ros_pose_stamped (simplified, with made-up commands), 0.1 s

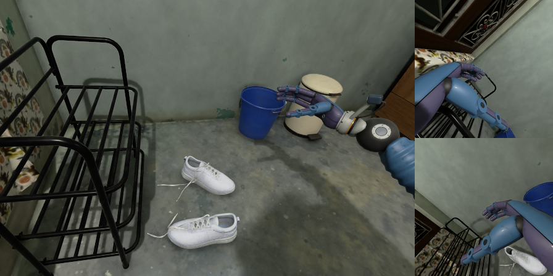R 403 -643 610, 90 43 -5, 44 -90 0, 110, tips 15 -21 141, 23 104 142, 6 104 142, -10 105 137. L 841 -116 728, -12 -99 7, -99 12 3, 116, tips 15 27 139, 23 -111 142, 6 -111 142, -11 -111 137. Camera 366 -55 905, 31 -70 -65, -87 -49 11
right_pose: {position: {x: 0.4032, y: -0.6429, z: 0.6103}, orientation: {x: -0.708, y: -0.163, z: -0.670, w: 0.153}}
right_gripper: {position: 0.1100}
right_thumb: {thumb_x: 0.0151, thumb_y: -0.0208, thumb_z: 0.1411}
right_index: {index_x: 0.0230, index_y: 0.1041, index_z: 0.1424}
right_middle: {middle_x: 0.0060, middle_y: 0.1043, middle_z: 0.1421}
right_ring: {ring_x: -0.0105, ring_y: 0.1054, ring_z: 0.1374}
left_pose: {position: {x: 0.8411, y: -0.1163, z: 0.7284}, orientation: {x: 0.461, y: -0.502, z: 0.477, w: 0.554}}
left_gripper: {position: 0.1162}
left_thumb: {thumb_x: 0.0151, thumb_y: 0.0268, thumb_z: 0.1388}
left_index: {index_x: 0.0231, index_y: -0.1109, index_z: 0.1422}
left_middle: {middle_x: 0.0060, middle_y: -0.1108, middle_z: 0.1421}
left_ring: {ring_x: -0.0105, ring_y: -0.1115, ring_z: 0.1375}

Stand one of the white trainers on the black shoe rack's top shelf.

right_pose: {position: {x: 0.4357, y: -0.6510, z: 0.5662}, orientation: {x: -0.754, y: -0.152, z: -0.626, w: 0.126}}
right_gripper: {position: 0.1115}
right_thumb: {thumb_x: 0.0152, thumb_y: -0.0221, thumb_z: 0.1412}
right_index: {index_x: 0.0230, index_y: 0.1050, index_z: 0.1422}
right_ring: {ring_x: -0.0105, ring_y: 0.1052, ring_z: 0.1374}
left_pose: {position: {x: 0.8413, y: -0.1162, z: 0.7278}, orientation: {x: 0.460, y: -0.502, z: 0.478, w: 0.555}}
